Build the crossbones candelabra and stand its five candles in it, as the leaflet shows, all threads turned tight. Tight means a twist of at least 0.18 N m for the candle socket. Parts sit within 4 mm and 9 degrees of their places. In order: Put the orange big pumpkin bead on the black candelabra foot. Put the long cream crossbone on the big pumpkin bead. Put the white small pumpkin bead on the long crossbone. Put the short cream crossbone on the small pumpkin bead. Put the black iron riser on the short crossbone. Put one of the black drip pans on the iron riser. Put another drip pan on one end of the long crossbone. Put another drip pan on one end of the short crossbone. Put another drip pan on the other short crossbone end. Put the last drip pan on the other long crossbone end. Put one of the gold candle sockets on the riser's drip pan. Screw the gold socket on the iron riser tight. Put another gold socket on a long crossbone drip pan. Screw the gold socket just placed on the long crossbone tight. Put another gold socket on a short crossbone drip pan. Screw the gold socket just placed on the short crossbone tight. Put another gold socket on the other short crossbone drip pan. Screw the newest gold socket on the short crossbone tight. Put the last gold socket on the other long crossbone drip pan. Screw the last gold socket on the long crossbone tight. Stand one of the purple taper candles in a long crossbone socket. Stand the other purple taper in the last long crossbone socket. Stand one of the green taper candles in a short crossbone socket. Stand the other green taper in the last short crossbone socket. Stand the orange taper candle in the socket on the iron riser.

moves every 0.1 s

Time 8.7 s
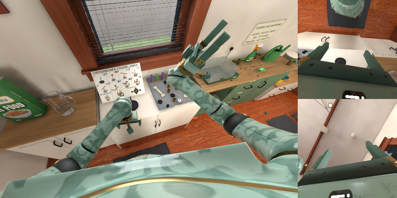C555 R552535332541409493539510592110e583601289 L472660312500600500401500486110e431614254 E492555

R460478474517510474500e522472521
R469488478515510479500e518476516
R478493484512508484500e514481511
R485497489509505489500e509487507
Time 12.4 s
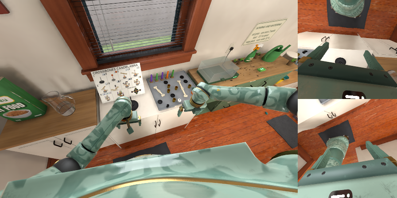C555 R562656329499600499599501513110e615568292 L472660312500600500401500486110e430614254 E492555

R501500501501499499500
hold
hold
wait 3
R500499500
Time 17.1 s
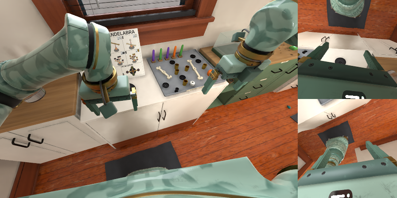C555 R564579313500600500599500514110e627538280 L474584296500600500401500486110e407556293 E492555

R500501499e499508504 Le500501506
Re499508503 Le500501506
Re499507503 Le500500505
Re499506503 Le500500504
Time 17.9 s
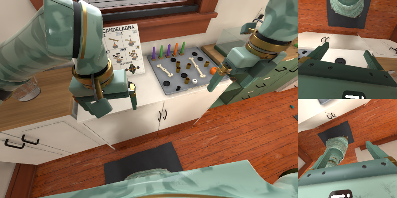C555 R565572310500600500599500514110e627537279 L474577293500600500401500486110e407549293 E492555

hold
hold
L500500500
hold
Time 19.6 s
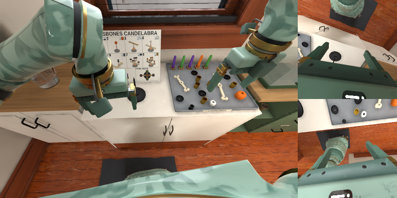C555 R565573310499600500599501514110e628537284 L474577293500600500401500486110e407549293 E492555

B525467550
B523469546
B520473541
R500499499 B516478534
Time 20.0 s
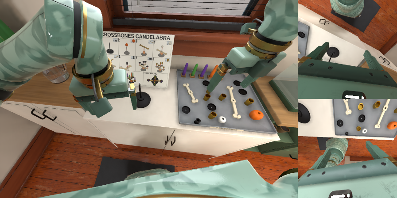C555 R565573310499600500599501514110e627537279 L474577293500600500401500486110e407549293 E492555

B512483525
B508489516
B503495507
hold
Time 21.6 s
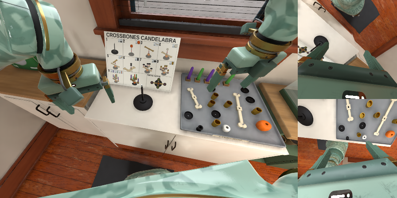C555 R565573310499600500599501514110e628537279 L454577297500600500406500465110e387542280 E492555

L452499491500485500500e460481453
L457499487500486500500
L464500485500489501500
L475500488500492501500
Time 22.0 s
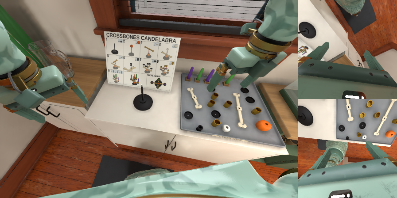C555 R565573310499600500599501514110e628537279 L435577292501600500416501446110e372537261 E492555

L485499492499495500500
L493499496
L498500499500500501500
hold
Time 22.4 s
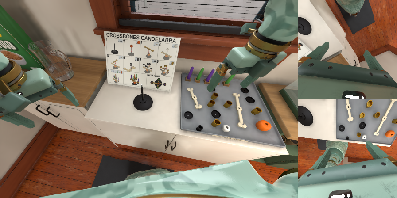C555 R565573310499600500599501514110e628537279 L431577290501600500418500443110e369537256 E492555

hold
E498499
E481495
E452488
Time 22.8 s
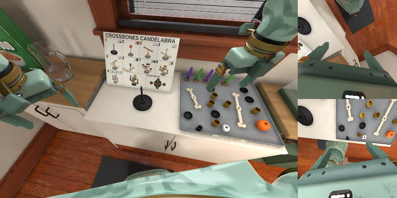C554 R564573311500600500599501515110e627537280 L431577289500600500418500442110e369537255 E491555

E423481
E406477
E411478
E437484
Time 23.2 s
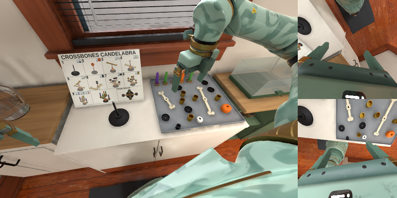C549 R532574328500600500587501549110e602538322 L415579260500600500444500417110e370539206 E470550

hold
hold
hold
hold
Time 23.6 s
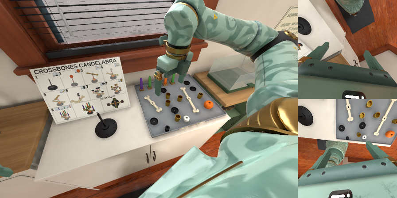C547 R521575331500600499581501559110e591539333 L413579250500600500455500411110e374539191 E463548

hold
hold
R503501500500502500460
R507504502499506499500
R512508504498511499500
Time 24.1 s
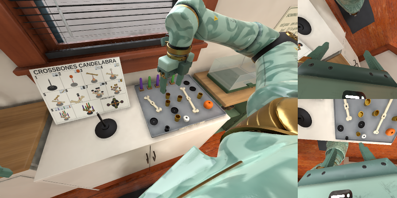C547 R523576331500600498584500554070e592539332 L413579250500600500455500411110e374539191 E463548

R517512505497516499500
R524516507496521498500
R530519509495526498500
R535522510494531498500
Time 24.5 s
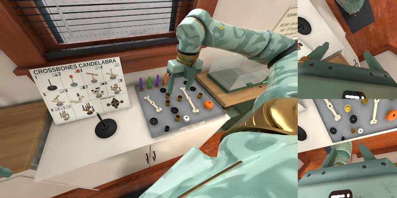C547 R534584335501600491598501521070e601541325 L413579250500600500455500411110e374539190 E463548

R537525511493534499500
R538526512493536500500
R538526512493536501500
R537526512494535502500
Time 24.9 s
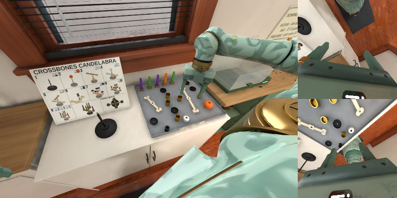C547 R551596340493598481594501467070e614541312 L413579250500600500455500411110e374539190 E463548

R536525513494535502500e518500473
R536525514494536503500
R536525514495536505500
R537526514496535505500
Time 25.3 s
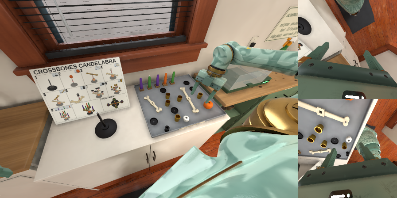C547 R566607346476595481563500422070e621541300 L413580250500600500455500411110e374539190 E463548

R536525515496535505500
R536525516497535506500e508506481
R536525517499535507500e507510482
R534523516500533506500e506510483
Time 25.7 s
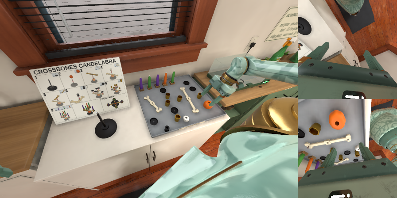C547 R582619353460591494514500401070e624543292 L413580250500600500455500411110e374540190 E463548

R530520514500529505500
R524516511500523505500
R519512509501518503500
R512507506501511502500
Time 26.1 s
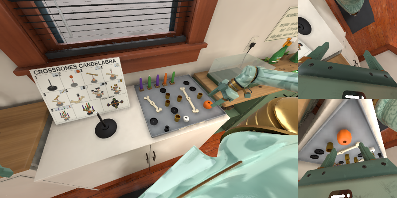C547 R592626358455589508481500402070e625547288 L413580250500600500455500411110e374540190 E463548

R506503502501505501500
R503502501501503500500
R502501501500502500500
hold
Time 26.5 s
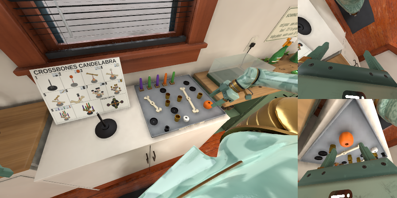C547 R593627358454588511477500403070e625547287 L413580250500600500455500411110e374540191 E463548

R500500500
R500500500
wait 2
R498506500
R496513501
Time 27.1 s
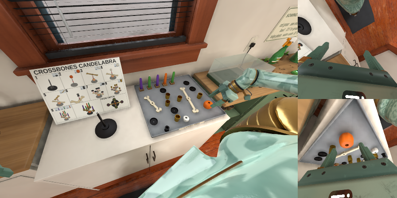C547 R593629358454588510477500403070e625548288 L413580250500600500455500411110e374540191 E463548

R495518501500501500500
R496521501e498509505
R498517501e498510505
R500511500e498504504
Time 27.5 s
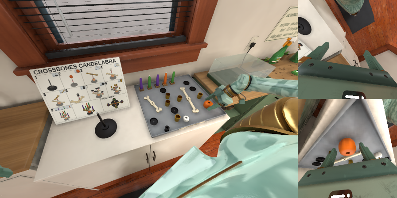C547 R591636359454588511477500403070e624550291 L413579250500600500455500411110e374539190 E463548

R500507499
R500505499
hold
hold
hold
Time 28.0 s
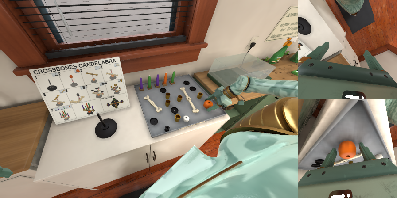C547 R591638359455588511477500403070e624551292 L413579250500600500455500411110e374539190 E463548

R500500500500500500475
hold
hold
hold
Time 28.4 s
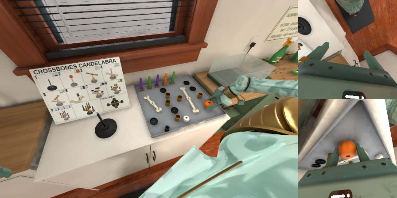C547 R591638359454588511477500403051e623551292 L413579250500600500455500411110e374539190 E463548

R500495500
R500486499
R493480497
R480479494500500501500
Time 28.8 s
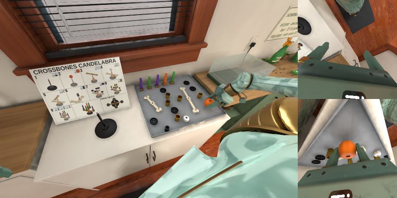C547 R589632358455588511476500403051e624549290 L413579250500600500455500411110e374539191 E463548

R466481491
R455484488e502495495
R448486485e500498500
R447486485
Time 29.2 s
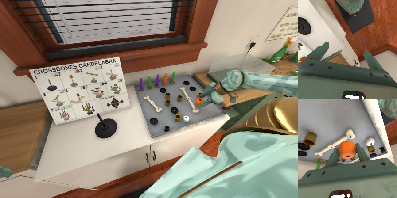C547 R569626353455589511477500403051e625546288 L413579250500600500455500411110e374539191 E463548

R447487485
R447487485
R447486484500500502500e493501518
R447486484e490505522
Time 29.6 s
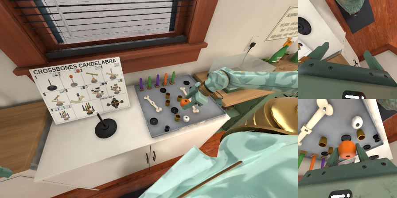C547 R546620346454588511477500403051e623545295 L413579250500600500455500411110e374539191 E463548

R447486485
R447487484
R447487484
R448487484499499501500
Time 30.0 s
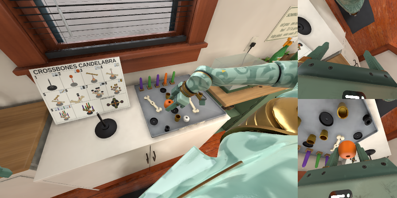C547 R525615341455588512476501403051e615545310 L413579250500600500455500411110e374539190 E463548

R448487484
R447487484
R447487484e455495541
R448486484e449491538
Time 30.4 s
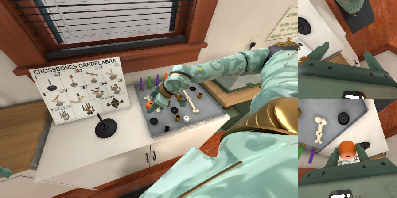C547 R499609334454588511477500403051e598545328 L413579250500600500455500411110e374539190 E463548

R448486485
R448487485
R448487484
R449487484499500501500
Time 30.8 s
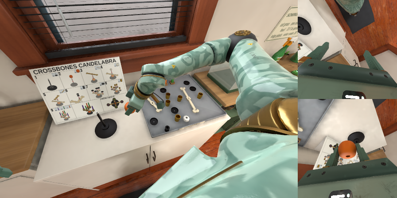C547 R476603327455588511477500403051e572541341 L413579250500600500455500411110e374539190 E463548

R449487484
R450487485e442491505
R458489488
R473492492
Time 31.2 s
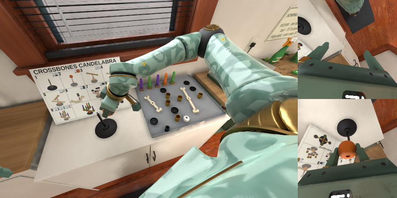C547 R456599322454588511477500403051e549538345 L413579250500600500455500411110e375539191 E463548

R486495496
R494497498
R497498499
hold
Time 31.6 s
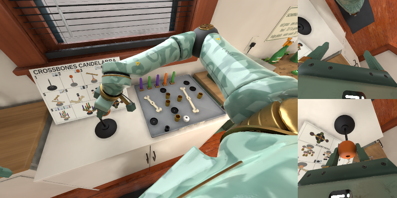C547 R453598321454588511477500403051e544538344 L413579250500600500455500411110e374539190 E463548

hold
hold
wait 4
R496500500
R492500502
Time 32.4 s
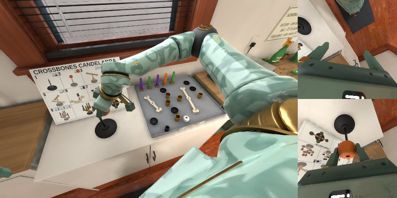C547 R452598322454588511477500403051e543538344 L413579250500600500455500411110e374539190 E463548

R486501504
R482501505
R481501505
R482501504
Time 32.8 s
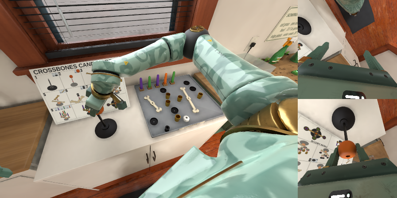C547 R444599324454588511477500403051e537539344 L413579250500600500455500411110e374539190 E463548

R488504503
R494506501
R498508500
R500510500
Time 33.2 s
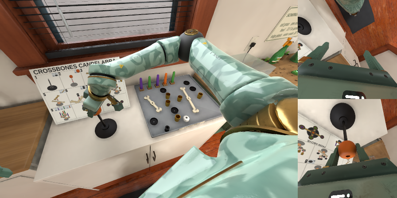C547 R442602325454588511477500403051e534541343 L413579250500600500455500411110e374539190 E463548

R501512500
R501514500
R501520499
R501526499
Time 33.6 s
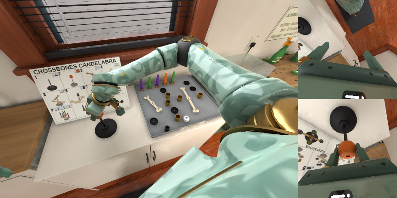C547 R442610325454588511477500403051e533545343 L413579250500600500455500411110e374539190 E463548

R500529500
R500529500
R501530499e496516497
R501529499e497515497
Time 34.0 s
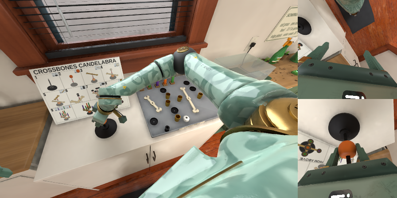C547 R442624325454588511477500403051e532553342 L413579250500600500455500411110e374539190 E463548

R501528500e497516497
R501526499
R501518499
R501510499
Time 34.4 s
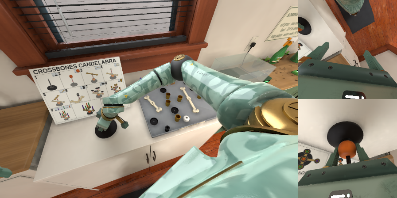C547 R442633325454588511477500403051e531559340 L413579250500600500455500411110e374539190 E463548

R501505500
hold
hold
R501503500499500499512
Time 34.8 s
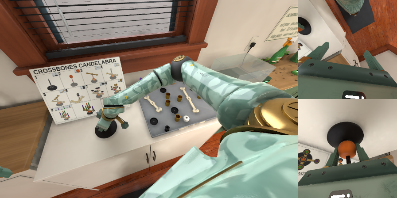C547 R442633325453588512477501403055e531560341 L413579250500600500455500411110e374539191 E463548

hold
hold
hold
R500497499
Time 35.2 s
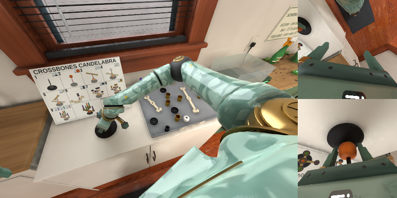C547 R442634325454588511477500403063e531560340 L413579250500600500455500411110e374539190 E463548

R500490500
R500481500
R501467500
R501454500
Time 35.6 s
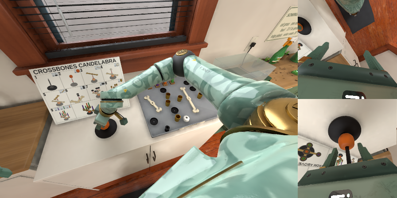C547 R442626325454588511477500403063e532555341 L413579250500600500455500411110e374539190 E463548

R502448501500501500500
R505447502
R513449505500503499500e513465503
R523454510500506499500
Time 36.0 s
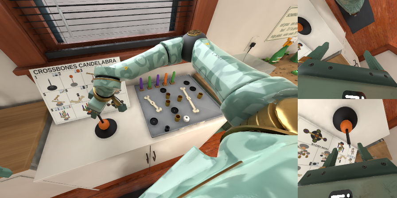C547 R445603326454588512474500403063e537541343 L413579250500600500455500411110e374539190 E463548

R534464515500509498500
R543476519499512498500
R548488521499513498500
R551496521499513498500
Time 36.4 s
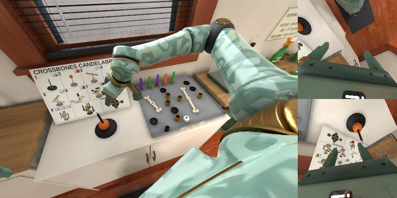C547 R465592334459589519457500410063e553534344 L413579250500600500455500411110e374539190 E463548

R552502521499514498500
R553507522499514498500
R552511522499514498500e546503488
R551514521499514498500
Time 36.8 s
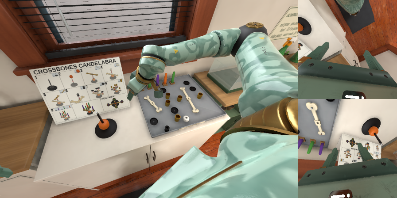C547 R485594342465590525441499419063e575536340 L413580250500600500455500411110e374539190 E463548

R550516521499513498500
R550519520499513498500
R549520520499513498500
R549520520499513498500
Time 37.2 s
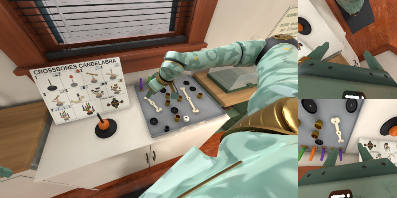C547 R509604352473592530425499434063e593541332 L413580250500600500455500411110e374540190 E463548

R549520519499513498500
R548519519500513498500
R548519519499513498500
R548520519499513499500
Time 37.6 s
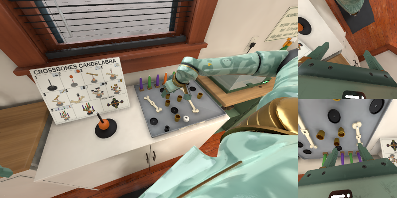C547 R528611359480592533415500448063e606544321 L413580250500600500455500411110e374540190 E463548

R548520519499512499500
R548519519499512499500
R548519519499513499500e513504482
R548519518499513499500e510504484
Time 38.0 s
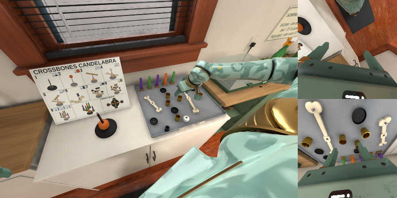C547 R552621368488593534405500468063e614545312 L413579250500600500455500411110e374539190 E463548

R545518517499512499500e507502488
R541516516499511499500e504502491
R529511511499508500500e503502495
R515506506500504500500
